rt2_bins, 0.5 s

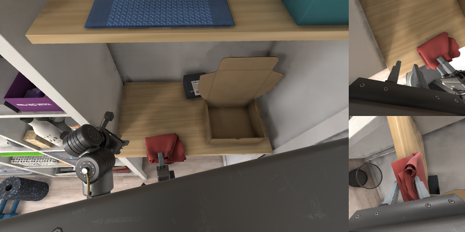R 336 -1 -6, 93 -3 -36, 36 -7 93, 40. L 413 135 108, 29 -31 -91, -73 -69 0, 32. Base. Head -13 60. Camera 134 -15 740, 47 -11 -87, -22 -98 0

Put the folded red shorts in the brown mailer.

0 129 128 139 129 128 128 211 128 128 128 128 128 128 182 128 128 128 128 128
